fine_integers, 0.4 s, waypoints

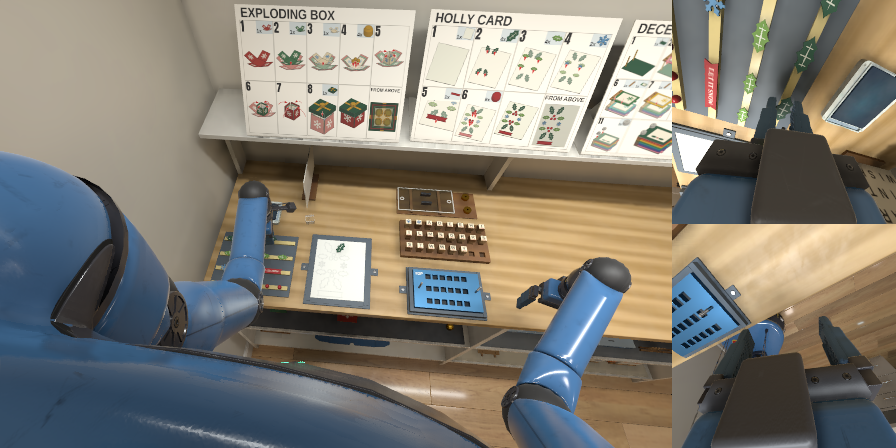R 521 -367 117, 0 0 -100, 0 -100 0, 94. L 472 419 39, 0 0 -100, 87 49 0, 23. Base. Head 23 58. Camera 94 27 919, 49 21 -85, 39 -92 0
52125,-36697,11679,31412,1,-7,9400,47216,41908,3903,-15919,-27068,-31,2292,0,0,0,3983,10114

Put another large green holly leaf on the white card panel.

52119,-36719,11671,31416,1,-4,9400,49863,34070,5070,-21359,-23003,71,0,-14,4,-2,3973,10114
